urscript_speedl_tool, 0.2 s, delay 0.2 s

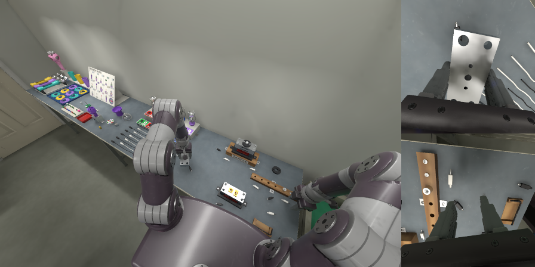R 465 738 173, -1 100 0, -25 0 -97, 42. L -103 771 463, 0 100 0, -100 0 -3, 58. Base. Camera 867, 0 76 65, 100 0 0

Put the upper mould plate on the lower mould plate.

speedl(in_tool([0.000, 0.000, 0.000, 0.00, 0.00, 0.00]), a=5) # right
rq_move(141) # right
speedl(in_tool([0.063, -0.241, -0.064, 0.03, 0.00, 1.44]), a=5) # left
rq_move(126) # left
set_base([0.000, 0.000, 0.00])
